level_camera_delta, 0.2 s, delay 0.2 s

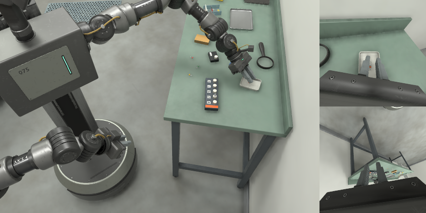R -172 862 460, 42 76 49, -69 -8 72, 20. L 387 949 820, 60 63 -49, -63 0 -77, 18. Camera 1811, -4 81 58, 100 5 0

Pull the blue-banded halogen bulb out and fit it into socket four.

R499500500500500500500 L443468477492526495542
